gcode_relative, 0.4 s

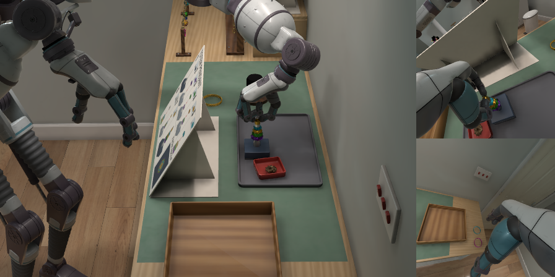R 729 -329 420, 0 0 -100, 100 0 0, 119, tips 21 -14 152, 30 130 154, 6 130 155. L 786 259 116, 2 -1 -100, 80 61 1, 2, tips 24 -42 134, 28 -72 135, 9 -56 79. Base. Camera 1518 -1173 1150, -44 70 -56, 85 52 -2

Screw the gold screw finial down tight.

T2 G91 G1 X-2.6 Y0.7 Z0.7 A-0.3 B0.1 C-44.4 S0.0
